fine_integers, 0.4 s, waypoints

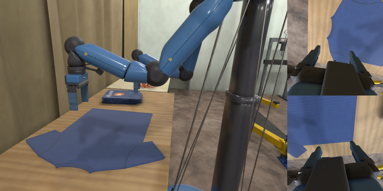R 427 -276 227, 0 0 -100, 0 -100 0, 94. L 602 212 287, 0 0 -100, 0 -100 0, 94. Base. Camera 285 886 535, 8 -95 -29, -100 -9 2
42726,-27637,22662,31416,0,-3,9400,60150,21249,28711,-31415,-1,4,9400,0,0,0

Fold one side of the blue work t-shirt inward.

42545,-27854,22462,31410,413,-7,5400,59571,20996,28511,-31410,408,10,5400,0,0,0
